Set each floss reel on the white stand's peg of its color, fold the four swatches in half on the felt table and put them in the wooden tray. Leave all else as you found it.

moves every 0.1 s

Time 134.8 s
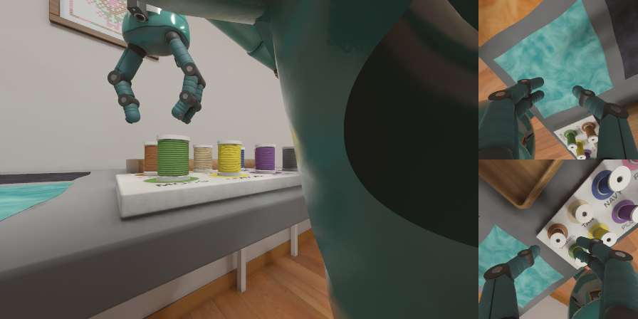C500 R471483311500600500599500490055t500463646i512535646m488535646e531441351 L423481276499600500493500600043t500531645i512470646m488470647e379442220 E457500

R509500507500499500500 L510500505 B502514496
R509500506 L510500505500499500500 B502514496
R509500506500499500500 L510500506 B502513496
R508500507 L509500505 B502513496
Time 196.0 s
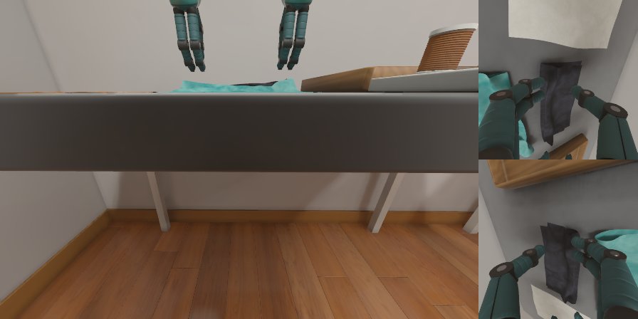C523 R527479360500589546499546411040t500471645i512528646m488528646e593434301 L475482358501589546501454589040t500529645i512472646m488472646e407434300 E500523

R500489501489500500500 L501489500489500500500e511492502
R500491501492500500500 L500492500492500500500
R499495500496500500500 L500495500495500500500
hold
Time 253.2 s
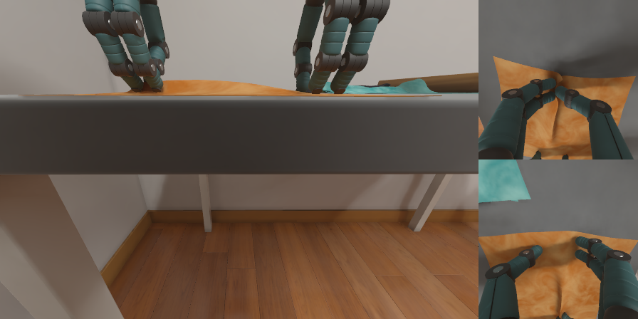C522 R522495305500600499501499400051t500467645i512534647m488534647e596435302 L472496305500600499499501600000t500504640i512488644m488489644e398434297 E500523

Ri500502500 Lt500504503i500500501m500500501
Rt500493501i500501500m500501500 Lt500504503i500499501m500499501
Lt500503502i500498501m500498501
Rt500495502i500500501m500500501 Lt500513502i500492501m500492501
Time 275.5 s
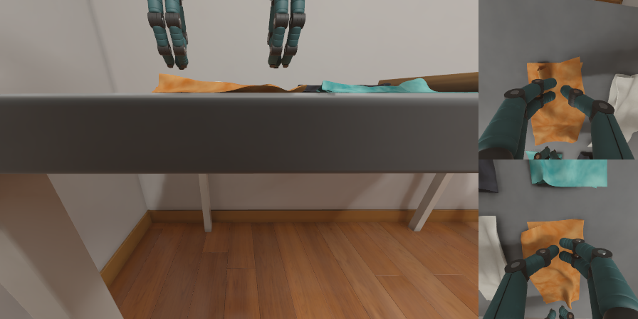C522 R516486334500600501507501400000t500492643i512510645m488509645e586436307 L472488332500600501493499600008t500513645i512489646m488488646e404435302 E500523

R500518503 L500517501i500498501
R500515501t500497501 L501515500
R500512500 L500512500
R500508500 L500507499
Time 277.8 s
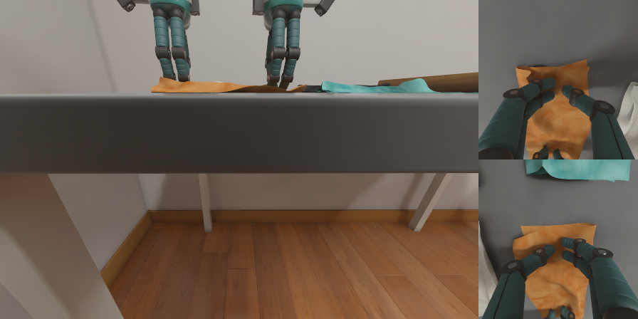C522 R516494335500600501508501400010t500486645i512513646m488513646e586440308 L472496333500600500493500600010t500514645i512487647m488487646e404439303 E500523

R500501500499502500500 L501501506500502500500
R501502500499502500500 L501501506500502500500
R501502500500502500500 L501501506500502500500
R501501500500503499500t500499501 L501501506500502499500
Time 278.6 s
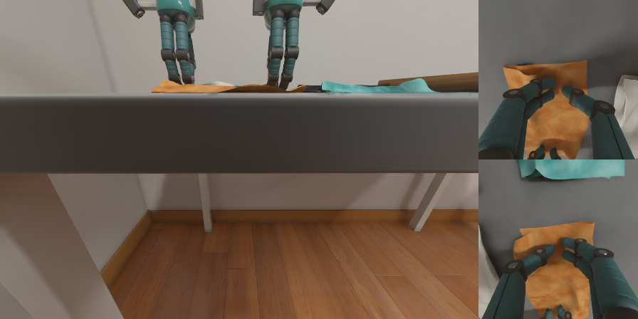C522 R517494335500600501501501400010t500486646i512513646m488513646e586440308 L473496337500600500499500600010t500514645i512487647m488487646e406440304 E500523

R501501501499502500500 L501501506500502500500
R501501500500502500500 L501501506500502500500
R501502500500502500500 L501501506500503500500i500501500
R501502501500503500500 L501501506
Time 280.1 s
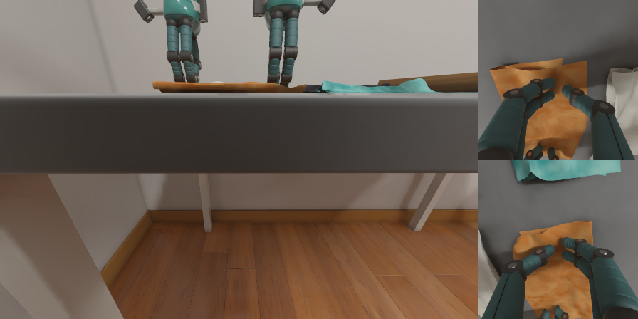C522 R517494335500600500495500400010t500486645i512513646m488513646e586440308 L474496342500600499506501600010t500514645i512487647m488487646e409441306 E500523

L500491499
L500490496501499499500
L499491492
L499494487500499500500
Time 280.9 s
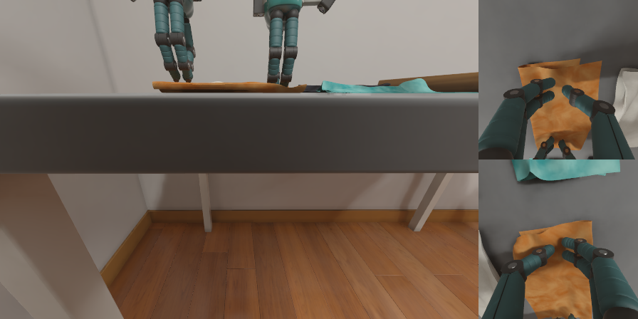C522 R517494335500600500495500400011t500486645i512513646m488513646e586440308 L473492334500600500504500600010t500514645i512487647m488487646e405438303 E500523

L500510495500499500500
L500509498
L500507500
hold
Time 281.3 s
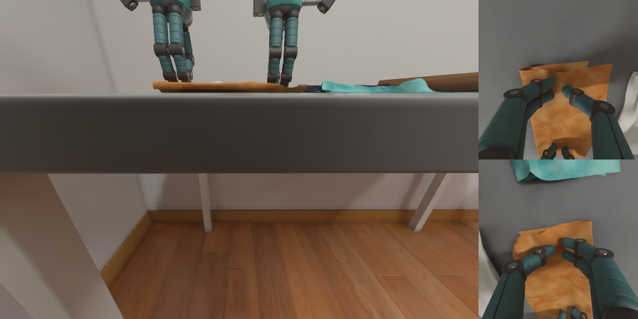C522 R517494335500600500495500400011t500486645i512513646m488513646e586440308 L473496332500600500503500600010t500514645i512487647m488487646e404440303 E500523

Rt500498501 L500502500
hold
Li500499500
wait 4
L500501500
hold
hold
L500502500
hold
Rt500499501
hold
Lt500499500
Rt500499501
R501502499
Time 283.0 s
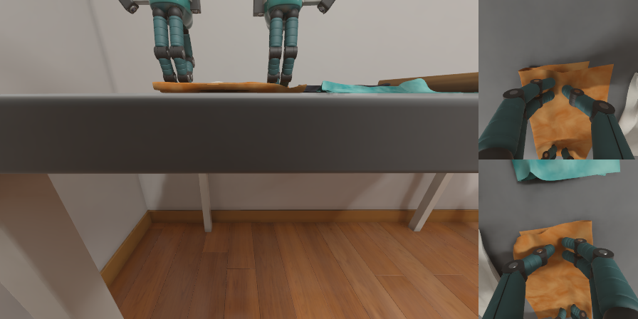C522 R517494335500600500495500400010t500486646i512513646m488513646e586440308 L473496332501600501503499600010t500514645i512487646m488487646e404440303 E500523

R501501497t500498501 L500501498
R501501496 L500501496i500499501
R501502495 L500501495
R501502494t500501500 L500501495
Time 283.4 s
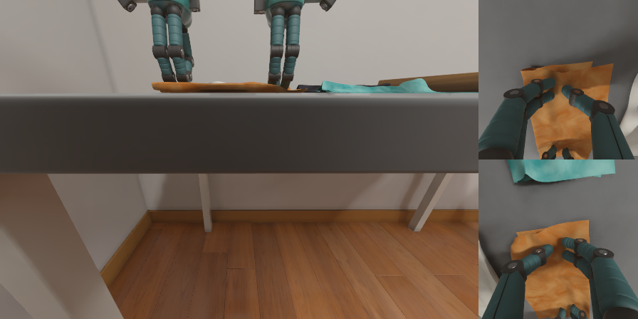C522 R517494333500600500495500400013t500484647i512513646m488513646e587440308 L473496331501600501503499600009t500514645i512488646m488487646e404440303 E500523

R501501494499499500500 L500501495
R501501494 L500501495i500498501
R501501494t500502499 L500501495
R500501494500500500500t500502499 L500501495i500497501
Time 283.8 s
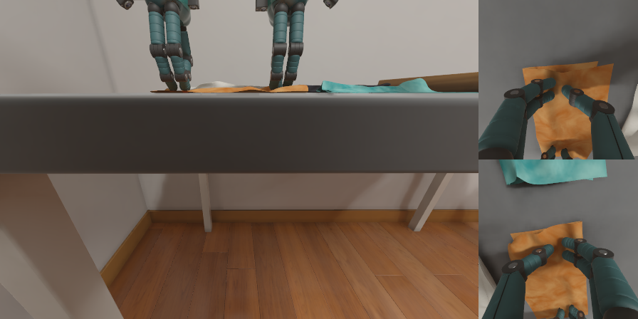C522 R517494330500600500496500400011t500485646i512513646m488513646e588439307 L473496329501600501503499600009t500514645i512488646m488487646e403440303 E500523

R500501494t500502499 L499501495t500501500
R500501495500499500500 L499501495
R500501495 L500501495i500497501
R501501495 L500501496
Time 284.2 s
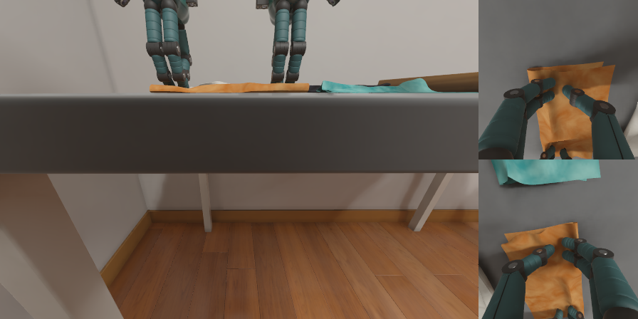C522 R517494328500600500496500400010t500486646i512513646m488513646e589439307 L473496327501600500503500600010t500515645i512488647m488487646e402440302 E500523

R501501494 L500501496t500499500
R501501495 L499501495i500497501
R500501495500499500500 L499501495
R500501494 L500501495499500501500i500496501
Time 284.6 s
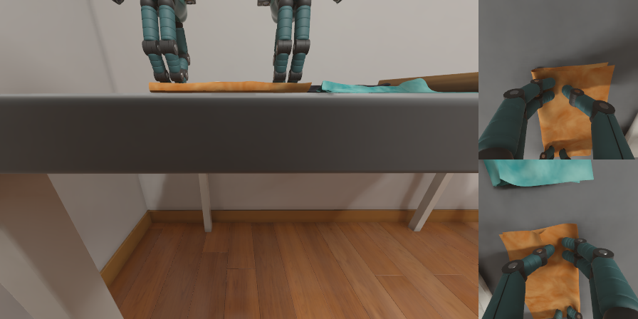C522 R518494326500600500497500400010t500486646i512513646m488513646e589439307 L473496325501600500503500600010t500514645i512487647m488487646e402439302 E500523

R500501494 L500501495
R501501496 Li500497501
Rt500501499 L500501498
R500501499
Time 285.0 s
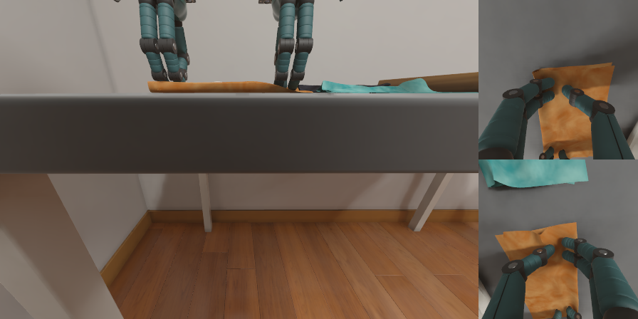C522 R518494324500600500497500400010t500486645i512513646m488513646e590439306 L473496323500600500503500600010t500514645i512486647m488487646e402439302 E500523

hold
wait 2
R500499500t500491501i500509501m500510501 L500499500t500508500i500490500m500492500
R500496500t500484501i500518500m500519500 L500496500t500518500i500481500m500485500
R500493500i500517500m500519500 L500492500i500482499
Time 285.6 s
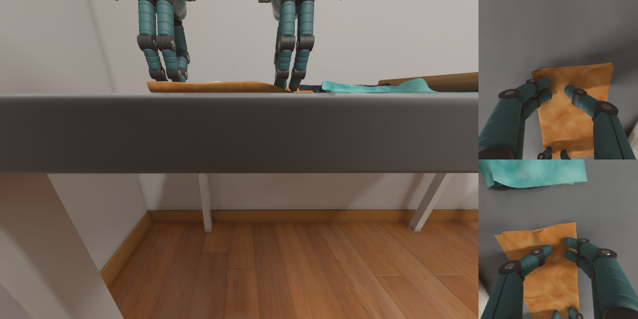C522 R518494324500600500497500400018t500482645i512517647m488517647e590439306 L473496323500600499503501600019t500518646i512481647m488483646e402439302 E500523

R500491500i500508500m500509500 L500489500t500508500i500493500
R500489500500499500500m500501500 L500487500500499500500t500501500i500501500
R500488500500497500500i500499500 L500485500501498500500i500503500
R500488499500497500500m500498500 L499486496501497500500
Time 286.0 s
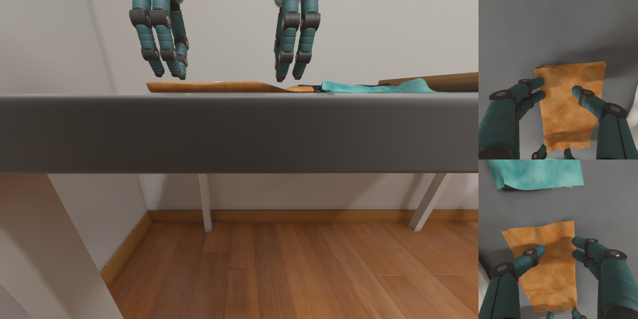C522 R518489324500600500499500400041t500471646i512529647m488529647e590437306 L473490323500600500501500600041t500530646i512471647m488472646e402437301 E500523

R500489498499497500500 L499489492500497500500
R500491496499497500500 L499493490500497500500
R501494494500497500500 L499496490500497500500
R501496494 L499498491
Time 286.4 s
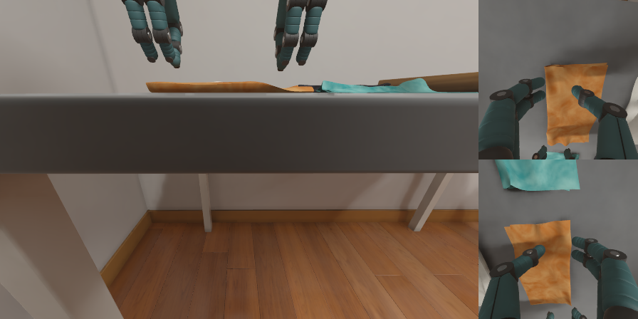C522 R518485323500600499503499400041t500471646i512529647m488528647e590435305 L473487320500600501497499600041t500530646i512472647m488472646e401435299 E500523

R500498495500499500500 L499499494500499500500
L500500497
hold
hold
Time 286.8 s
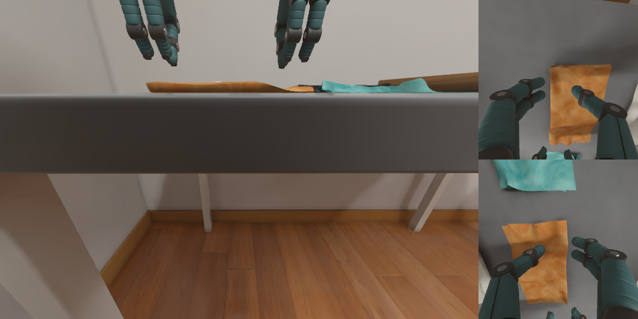C522 R518485321500600499505499400041t500471646i512529647m488528647e590435305 L473486318500600501496499600041t500530646i512472647m488472646e401434299 E500523

hold
R499502500 L500503500
R498504499 L500505500
R497507498 L501508500499499500500
R496509498 L501510501
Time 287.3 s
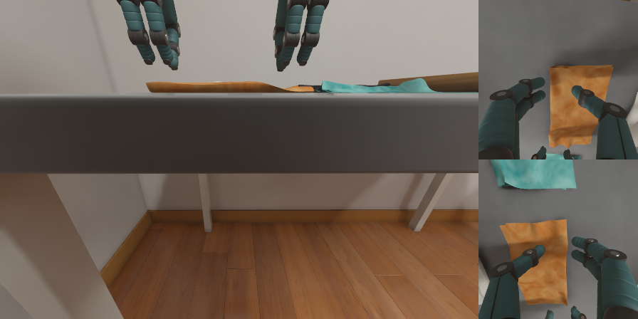C522 R517486321500600499505499400041t500471646i512529647m488528647e590436305 L473488318500600500496500600041t500530646i512472647m488472646e401435299 E500523

R496512499500499500500 L501513501
R497514500 L501514500
R499513500 L500512500
R500510499499500500500 L500510500
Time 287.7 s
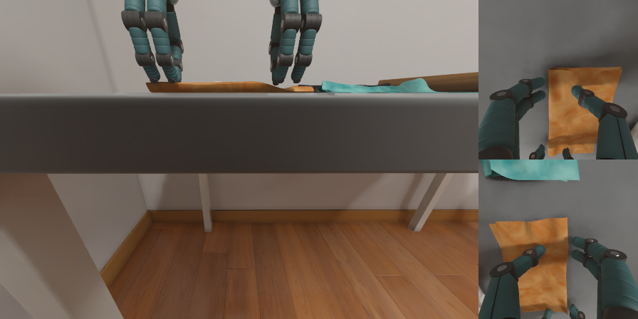C522 R516492321500600499506499400041t500471646i512529647m488528647e589438307 L473494318500600500495500600041t500530646i512472647m488472646e401438300 E500523

R501507500 L500507500
R500504500 L500504500
R500502500
hold
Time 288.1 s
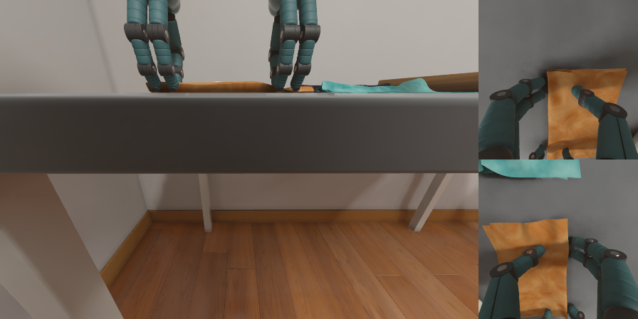C522 R516494320500600499506499400041t500471646i512529647m488528647e589439307 L473496318500600500495500600041t500530646i512472647m488472646e401439301 E500523

hold
hold
L500501500
R500501500
R500502500 L500502500
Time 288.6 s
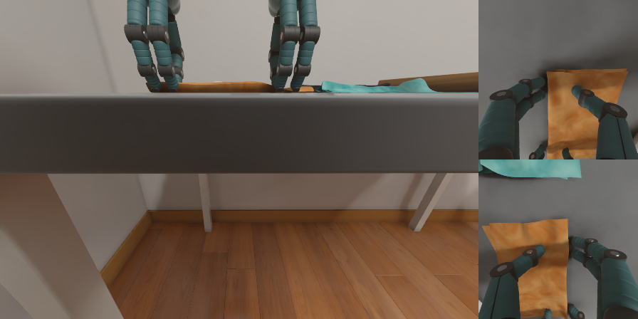C522 R516494320500600499506499400041t500471646i512529647m488528647e589439307 L473496318500600500495500600041t500530646i512472647m488472646e400439301 E500523

R500502500 L500502500
R500502500 L500502500
L500502500
L500502500499500500500
hold
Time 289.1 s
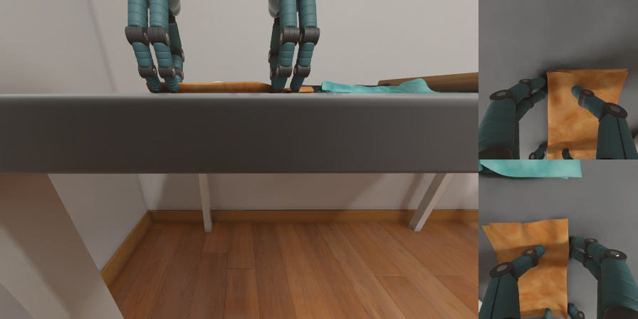C522 R516494321500600499506499400040t500471645i512529647m488528647e589440307 L473496318500600500495500600040t500529646i512472647m488472646e400439301 E500523

hold
R500502500t500505500i500495500m500495500 L500502501t500495500i500505500m500505500
R500502502 L500502502
R500502503t500505500i500495500m500495500 L500501502t500495500i500505500m500505500
R500502502t500505500i500495500m500495500 L500501502t500495500i500505500m500505500
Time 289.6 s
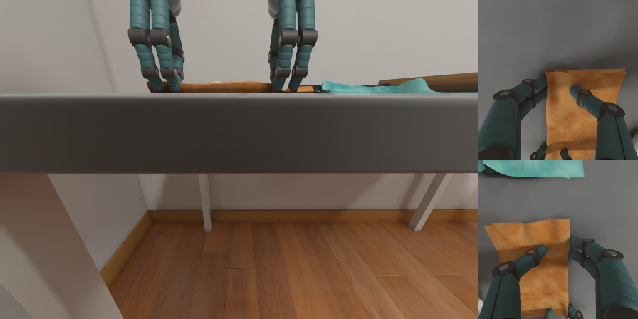C522 R516494321500600499506499400032t500475645i512524647m488524647e589440307 L473496319500600500495500600033t500526646i512476647m488477646e401439301 E500523

R500502502t500505500i500495500m500495500 L500501502t500495500i500505500m500505500
R500502502t500505500i500495500m500495500 L500502502t500495500i500505500m500505500
R500502502t500505500i500495500m500495500 L500502502t500494500i500505500m500505500
R500502502t500505500i500495500m500495500 L500501502t500494500i500505500m500505500
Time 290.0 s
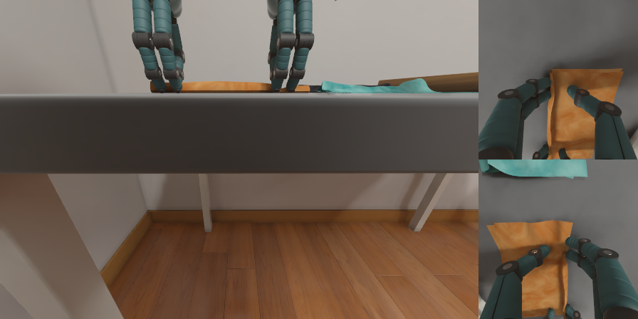C522 R516494322500600499506499400022t500479646i512518647m488519647e589440307 L473496320500600500495500600023t500522646i512482647m488482647e401439301 E500523

R500502502t500505500i500495500m500494500 L500501502t500494500i500505500m500505500
R500502503t500505500i500494500m500494500 L500502503t500494499i500505500m500505500
R500502503t500505500i500494500m500494500 L500502503t500493499i500505500m500506500
R500502503t500505500i500494500m500493500 L500501503i500505500m500507499
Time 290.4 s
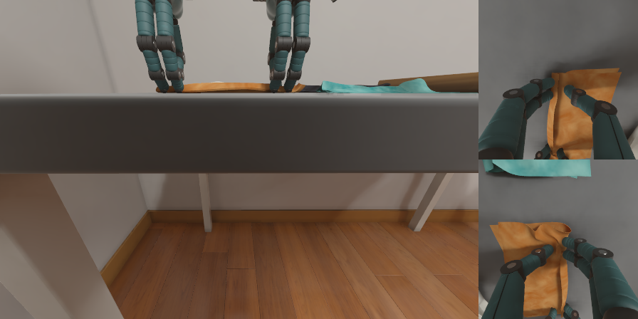C522 R516494323500600499506499400013t500484646i512514647m488514647e588440307 L473496321500600499495501600015t500518646i512486647m488485647e401440301 E500523

R500502502t500506500i500494500m500493500 L500501502t500494500i500505500m500506500
R500502502t500506500i500494500m500492499 L499501503t500495500i500505500m500506500
R500502502t500506500i500494500m500491499 Lt500495500i500506500m500507500
R500502502t500506499i500493499m500491498 Lt500494500i500506500m500503499
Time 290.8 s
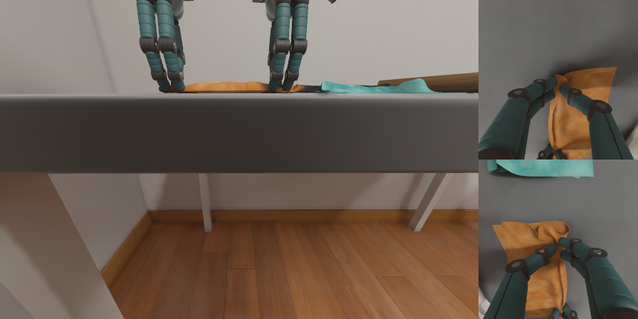C522 R516494324500600499506499400003t500489646i512508648m488510649e588440308 L473496322500600499495501600004t500511646i512491648m488489649e401440302 E500523

Rt500502499i500492499m500496498 Lt500494499i500507499
Rt500511495i500491496m500489495 L500502502t500497499i500504499m500506498
Rt500519491i500485493m500483492 L500502502t500490495i500510495m500512496
Rt500525487i500481490m500479490 Lt500483491i500516492m500517493
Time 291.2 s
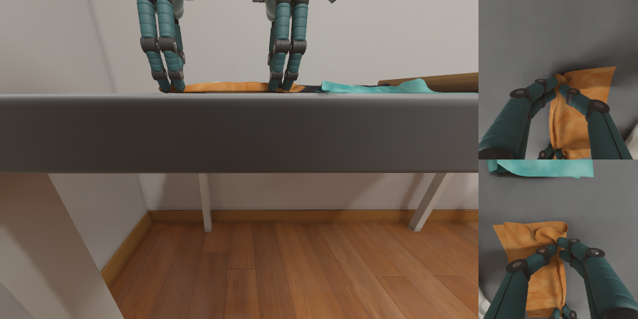C522 R516494324500600499506499400000t500490646i512506648m488508648e588440308 L473496322500600499495501600001t500509646i512492648m488490648e401440302 E500523

Rm500479490 Lt500478487i500520490m500522490
hold
Lt500480489
Lm500519491
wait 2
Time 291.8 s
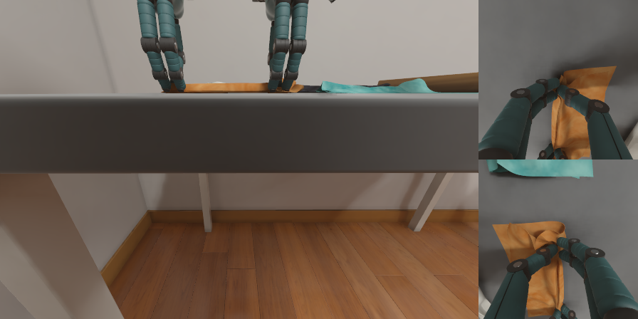C522 R516494324500600499506499400000t500491646i512506648m488507648e588440308 L473496322500600499495501600000t500507645i512494647m488492647e401440302 E500523

R501500503 L499500503
R501498504 L499497504
R500495504 L499494504
R500491504 L499491504
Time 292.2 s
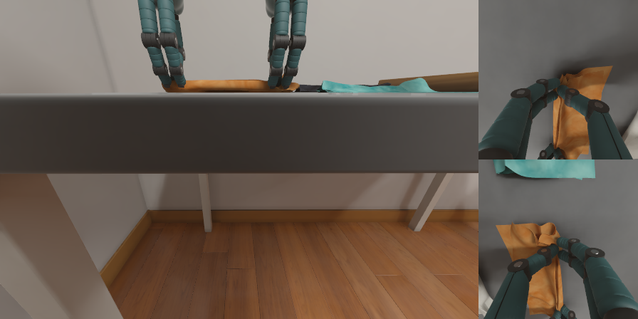C522 R516492325500600498506498400000t500493646i512505648m488506648e588440307 L473494323500600499495501600000t500507645i512495647m488493647e401439301 E500523

R500488505 L499487505
R501486506t500521488 L500484506
R501483508 L500482507
R500480509 L499480508
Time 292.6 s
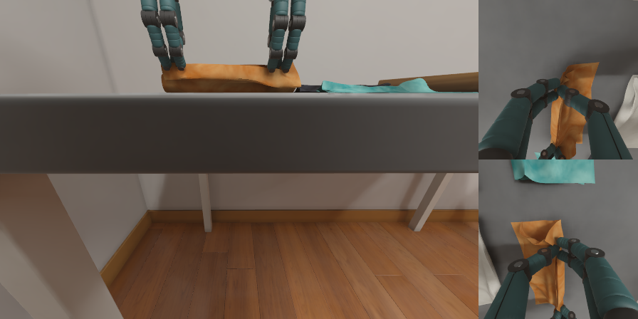C522 R516485328500600498506498400000t500493645i512505648m488504647e586437307 L473487326500600499495501600000t500507645i512495647m488494647e403437301 E500523

R500477510502500500500 L499477510501500500500
R501476511503500500500 L499474511503500500500
R501476513504501500500 L499474512504500500500
R500476514505501500500 L499475514505500500500
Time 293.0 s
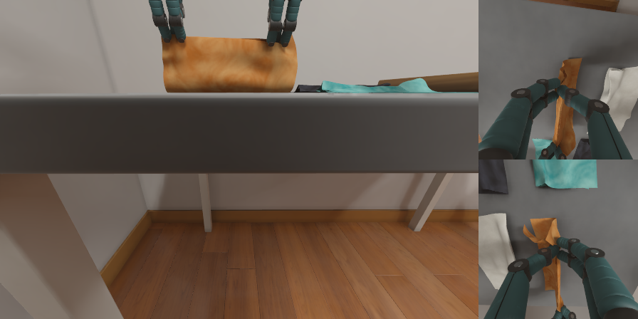C522 R516476333499600502505502400000t500493645i512505648m488504647e584433307 L473477330500600502495498600000t500507645i512495647m488494647e405433301 E500523

R500476516506500499500 L499475516506500500500
R501477516506500499500 L499476516506500500500
R501477517505501500500 L499476517505500501500
R501478519505501500500 L499477519505500501500e508488498
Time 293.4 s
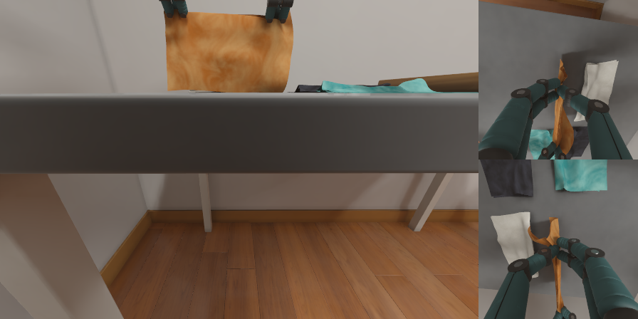C522 R516464341499599510504510401000t500493645i512505648m488504647e581429306 L473465338500599511495489599000t500507645i512495647m488494647e408429301 E500523

R501480520506501500500 L499479520506501500500
R500481521506500500500 L499480521506501500500
R500483523506500500500 L499482523505500500500
R501485524506501500500 L499485526505500500500
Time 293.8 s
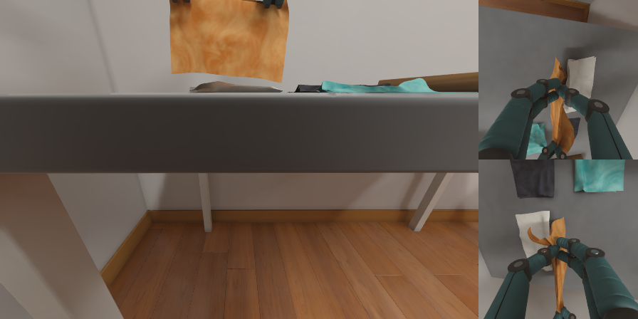C522 R515456350499598519504519402000t500493645i512505648m488504647e577426305 L472457348500598518496482598000t500507645i512495647m488494647e412425301 E500523

R501488526505501500500 L499489527506500500500
R501490527506501500500 L499491528506500501500
R500493528506501499500 L499493528506500501500
R501494529506501500500e488496501 L499495529506500500500
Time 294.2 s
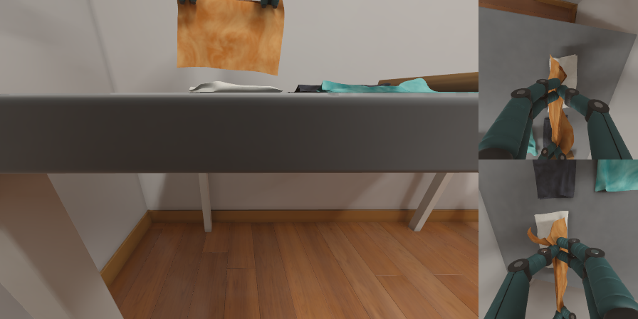C522 R515452362500597525503525403000t500493645i512505648m488504647e572425306 L472453360500597526497474596000t500507645i512495647m488494647e417425303 E500523

R500497529506500500500 L499497530506500500500
R501498529506500500500 L499499530506500500500
R501500529506501500500 L499500530506500500500
R500500529506501500500 L499500530506500500500
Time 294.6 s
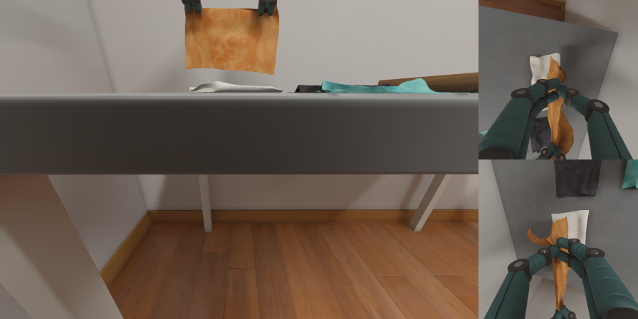C522 R515451374499594533502533406000t500493645i512505648m488504647e567425307 L472453373500594534497466594000t500507645i512495647m488495647e422425305 E500523

R500501529506501500500 L499501530506500500500
R501501528506501500500 L499501529505500500500
R501500526505500500500 L499500526505500500500
R501500524505500500500 L499500524505500501500
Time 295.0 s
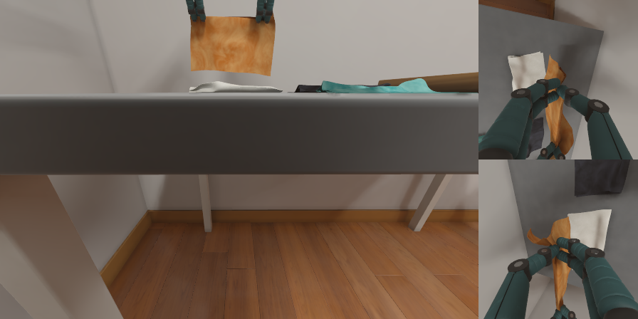C522 R515451384499592539502539408000t500493645i512505648m488504647e560426308 L472453383500592539497461592000t500507645i512495647m488495647e428427307 E500523

R500500521505501499500 L499501521505500501500
R500500518504501499500 L499501519504500500500
R501500515503500500500 L499500516503500500500
R501500512503500500500 L499500513503500500500
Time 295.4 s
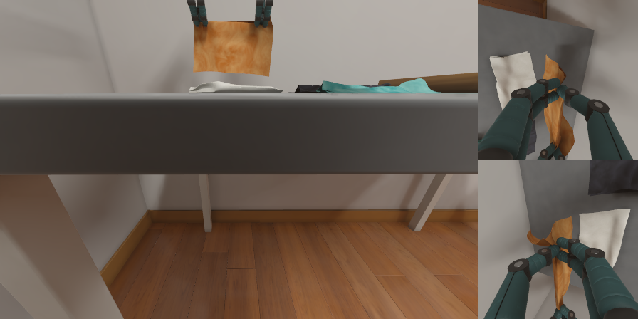C522 R515451392499590544501544410000t500493645i512505648m488504647e553427309 L472453392500590544498456590000t500506645i512495647m488495647e434428308 E500523

R501500509 L499500509
R500500507 L498500506
R500500504501500500500 L499500504501500500500
hold
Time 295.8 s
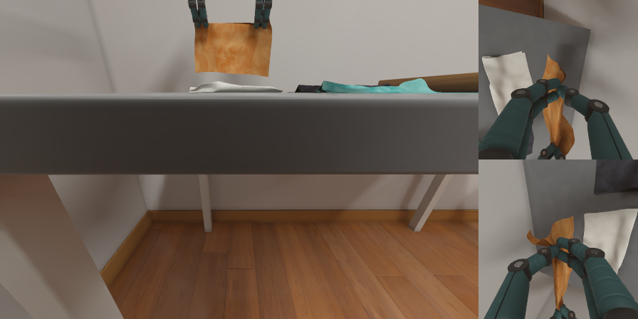C522 R515451395499589545501545411000t500493645i512505648m488504647e550428309 L471453395500589545498455589000t500506645i512495647m488495647e436428308 E500523

hold
hold
hold
hold
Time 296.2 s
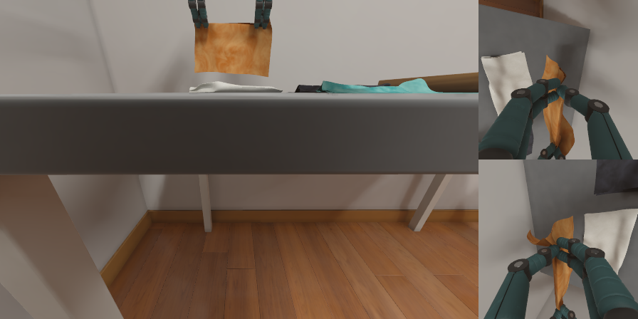C522 R515451395499589545501545411000t500493645i512505648m488504647e550428309 L472453395500589546498454589000t500506645i512495647m488495647e436428308 E500523

hold
hold
hold
hold
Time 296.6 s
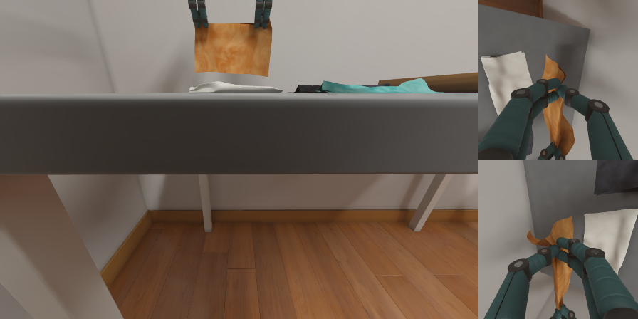C522 R515451395499589545501545411000t500493645i512505648m488504647e550428309 L472453395500589546498454589000t500506645i512495647m488495647e436428308 E500523

hold
hold
hold
hold
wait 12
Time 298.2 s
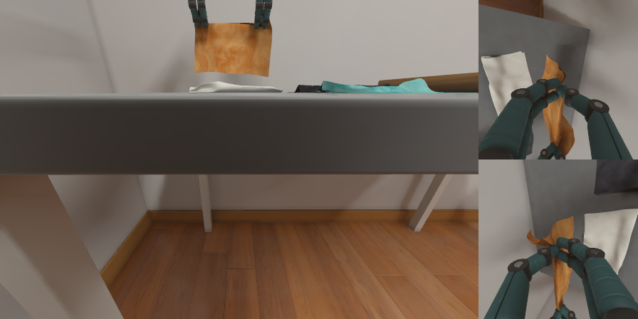C522 R515451395499589545501545411000t500493645i512505648m488504647e550428309 L472453395500589546498454589000t500506645i512495647m488495647e436428308 E500523

hold
hold
hold
hold
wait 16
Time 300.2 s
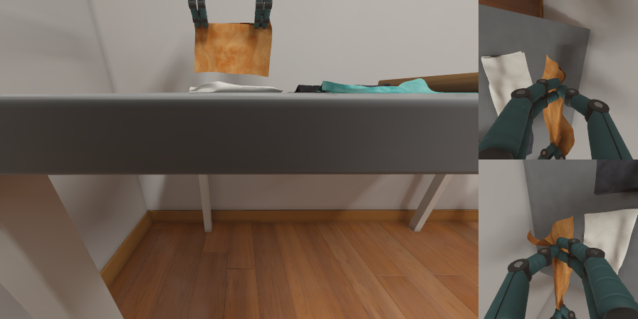C522 R515451395499589545501545411000t500493645i512505648m488504647e550428309 L472453395500589546498454589000t500506645i512495647m488495647e436428308 E500523

hold
hold
hold
hold
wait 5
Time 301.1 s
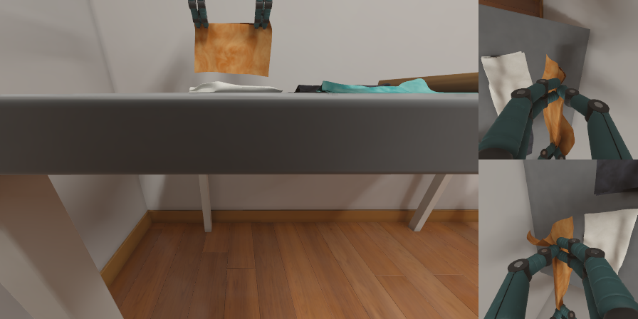C522 R515451395499589545501545411000t500493645i512505648m488504647e550428309 L472453395500589546498454589000t500506645i512495647m488495647e436428308 E500523

hold
hold
hold
hold
